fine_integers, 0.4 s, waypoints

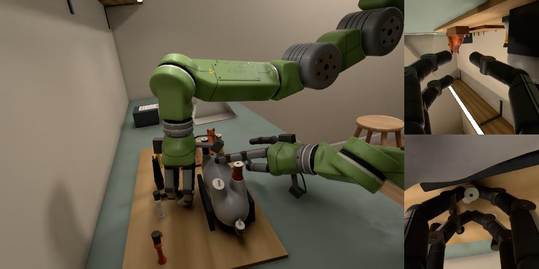R 675 -184 39, 9 -5 -99, 37 93 -1, 11, tips 18 -14 146, 18 13 146, -18 5 146, -18 -5 146. L 494 -215 79, 37 -90 -22, 93 37 7, 21, tips 18 4 145, 18 -33 147, -18 -33 146, -18 107 125. Base. Camera 733 260 359, -24 -89 -38, -94 31 -12
67464,-18449,3931,5654,29880,-434,1090,1815,-1357,14610,1842,1333,14625,-1842,477,14562,-1842,-546,14557,49436,-21546,7932,10914,15076,-7813,2123,1843,434,14506,1842,-3289,14677,-1842,-3280,14649,-1842,10723,12456,0,0,0

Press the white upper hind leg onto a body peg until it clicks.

67582,-18413,5119,5657,29893,-435,0,1814,52,14057,1842,-598,13794,-1842,-1258,13631,-1842,1191,13630,49250,-21435,6660,10562,15587,-8391,2167,1843,480,14528,1842,-3299,14671,-1842,-3311,14668,-1842,10650,12530,13,-9,-2
